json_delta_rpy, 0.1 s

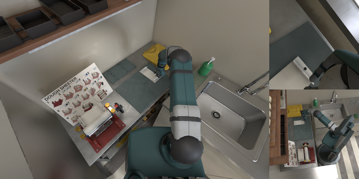R 688 -12 93, 33 48 -82, -52 -63 -58, 5, tips 15 32 124, 15 61 125, 6 43 74. Base. Camera 9 174 917, 53 1 -85, 1 -100 0

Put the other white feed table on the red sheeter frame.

{"arm": {"position": {"x": 0.5, "y": -2.6, "z": -0.2}, "rotation": {"roll": -0.1, "pitch": 0.0, "yaw": -0.7}}}
